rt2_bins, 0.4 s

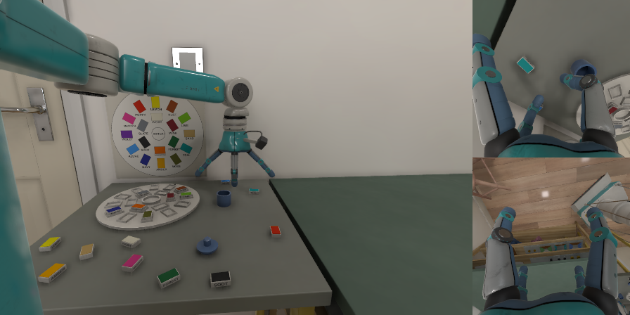R 360 -454 255, 0 0 -100, 0 100 0, 126, tips 0 -73 123, 72 0 123, 0 72 123, -72 0 123. L 491 477 48, 0 0 -100, -67 -74 0, 41, tips 0 27 123, 96 0 109, 0 -27 124, -96 0 108. Base. Head 49 15. Camera 139 70 245, 64 73 -25, 75 -66 0

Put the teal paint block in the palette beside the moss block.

0 128 128 128 128 128 128 0 128 128 128 128 128 128 128 128 128 128 128 128 159 112 115 127 127 112 173 128 128 128 128 128 128 128 128 128 128 128 128 128 128 128 128 128
